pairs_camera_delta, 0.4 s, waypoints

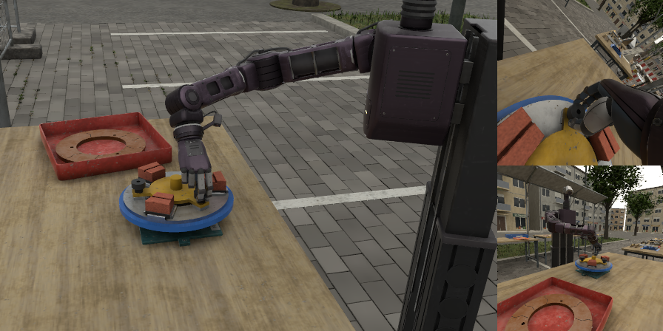R -105 59 1151, -5 91 42, 35 41 -84, 22, tips 13 22 104, 21 58 105, 4 56 105, -8 34 48, -18 34 43. Base. Camera 651, 4 -91 -42

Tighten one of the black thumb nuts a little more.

position x=+1 y=+0 z=-1 rotation rx=-0.6 ry=+10.2 rz=+4.6 grip=-15 thumb thumb_x=+4 thumb_y=+33 thumb_z=-15 index index_x=-3 index_y=-19 index_z=-6 middle middle_x=+1 middle_y=-16 middle_z=-7 ring ring_x=-1 ring_y=+1 ring_z=-1 little little_x=+0 little_y=+1 little_z=-1 | base forward=+0 left=+0 turn_left=+0.0
